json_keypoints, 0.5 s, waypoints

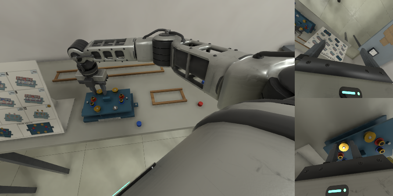R 537 -84 894, 0 0 -100, -64 -77 0, 37. L 411 368 1353, 0 0 -100, 0 100 0, 110. Base. Head -36 52. Camera 101 -44 1329, 50 -36 -79, -59 -81 0
{"right": {"points": [536.6, -84.0, 1013.6, 554.9, -61.9, 893.6, 518.4, -106.1, 893.6]}, "left": {"points": [410.8, 367.9, 1472.7, 410.8, 432.9, 1352.7, 410.9, 302.9, 1352.7]}, "base": [0.0, 0.0, 0.000], "head": [-0.630, 0.909]}

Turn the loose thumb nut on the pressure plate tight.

{"right": {"points": [536.8, -84.1, 1013.3, 526.3, -57.5, 893.3, 547.4, -110.9, 893.4]}, "base": [-0.2, -0.1, 0.000], "head": [-0.625, 0.906]}
